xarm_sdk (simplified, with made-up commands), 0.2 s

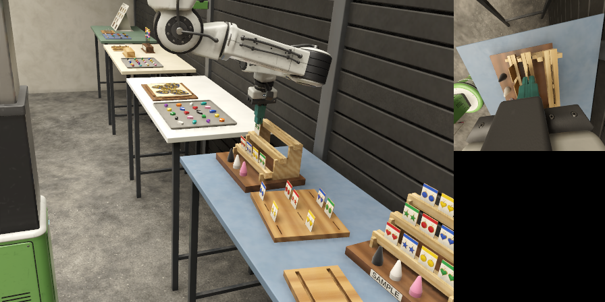R 727 329 170, 0 12 -99, 100 -1 0, 1. Base. Camera 50 -1043 671, 35 86 -38, 93 -36 5
arm.set_servo_cartesian([726.9, 329.1, 170.0, -180.0, -7.0, 89.4])
arm.set_gripper_position(7)
base.move(0.0, 0.0, 0.0)

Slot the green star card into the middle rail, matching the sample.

arm.set_servo_cartesian([727.0, 328.2, 165.1, -180.0, -7.4, 89.8])
arm.set_gripper_position(0)
base.move(0.1, 0.0, 0.0)
